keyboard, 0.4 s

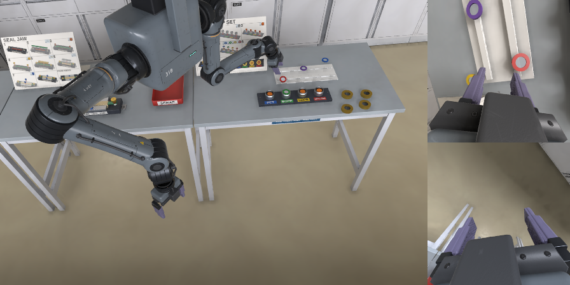R -218 1031 581, 0 100 0, -61 0 -79, 94. L 292 1201 1521, 37 91 21, -31 33 -89, 50. Base. Camera 1265, -5 77 64, 100 6 0

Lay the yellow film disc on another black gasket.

L> a5 f6 w60 k14 q42 l1
